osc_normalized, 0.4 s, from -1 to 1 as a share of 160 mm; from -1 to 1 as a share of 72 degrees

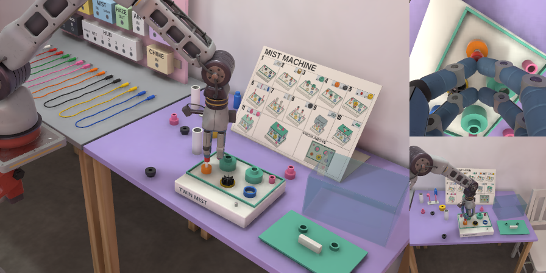R 609 -524 872, 0 1 -100, 82 57 0, 0, tips 18 -7 145, 18 7 145, -18 7 146, -18 -6 145. Base. Camera -265 -1258 1634, 64 56 -53, 67 -74 3

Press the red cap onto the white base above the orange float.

[0.000, 0.000, -0.023, 0.000, 0.000, 0.000, 0.95, 0.000, 0.000, 0.000, 0.000, 0.000, 0.000, 0.000, 0.000, 0.000, 0.000, 0.000, 0.000, 0.000, 0.000, 0.000]
